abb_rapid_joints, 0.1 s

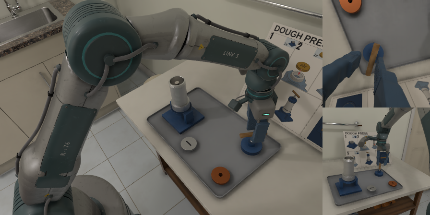R joints -14 34 89 0 57 22, 608 138 94, -1 0 -100, 15 99 -1, 34. Torso joints 35. Camera 354 -275 676, -1 72 -70, 97 -16 -18
MoveAbsJ [-13.5,33.9,89.4,-0.1,57.2,22.2], vmax, fine, tool0;
g_MoveTo 33.7;
Set_torso [35.4];

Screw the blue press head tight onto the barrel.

MoveAbsJ [-13.3,35.2,90.8,-0.1,54.2,21.4], vmax, fine, tool0;
